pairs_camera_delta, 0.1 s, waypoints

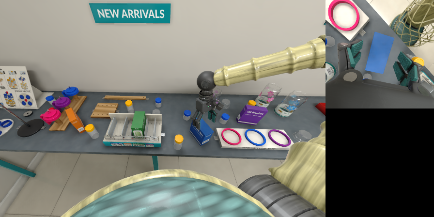R 222 74 666, 12 84 53, -90 32 -30, 90. Base. Camera 682, 0 -68 -73

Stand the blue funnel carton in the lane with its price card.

position x=+0 y=+27 z=+28 rotation rx=+0.6 ry=+0.1 rz=+0.5 | base forward=+0 left=+0 turn_left=+0.0
